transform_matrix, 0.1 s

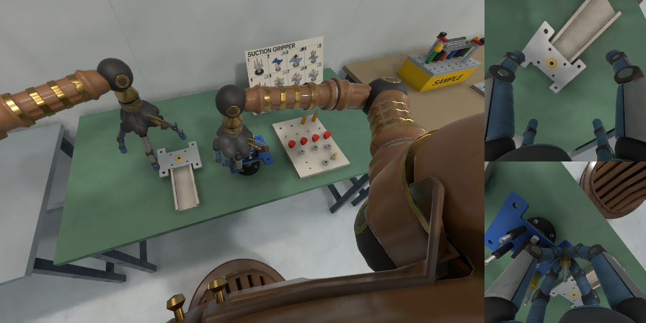R 508 -148 133, 0 0 -100, 6 100 0, 14, tips 0 -17 178, 18 0 178, 0 17 177, -16 0 178. L 679 114 162, 0 0 -100, -100 6 0, 195, tips 0 110 179, 110 0 179, 0 -110 179, -110 0 179. Camera 104 -26 769, 52 -20 -83, -35 -94 0
right matrix: -0.998 0.058 -0.001 0.508 0.058 0.998 -0.001 -0.148 0.001 -0.001 -1.000 0.133; gripper: 0.014; thumb: 0.000 -0.017 0.178; index: 0.018 0.000 0.178; middle: 0.000 0.017 0.177; ring: -0.016 0.000 0.178
left matrix: -0.056 -0.998 0.000 0.679 -0.998 0.056 -0.001 0.114 0.001 0.000 -1.000 0.162; gripper: 0.195; thumb: 0.000 0.110 0.179; index: 0.110 0.000 0.179; middle: 0.000 -0.110 0.179; ring: -0.110 0.000 0.179

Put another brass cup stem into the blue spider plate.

right matrix: -0.998 0.059 -0.001 0.509 0.059 0.998 0.000 -0.148 0.001 0.000 -1.000 0.128; gripper: 0.000; thumb: 0.000 -0.004 0.170; index: -0.001 0.000 0.167; middle: 0.000 0.002 0.168; ring: 0.004 -0.001 0.166
left matrix: -0.056 -0.998 0.000 0.679 -0.998 0.056 -0.001 0.113 0.001 0.000 -1.000 0.163; index: 0.109 0.001 0.179; ring: -0.109 0.000 0.179
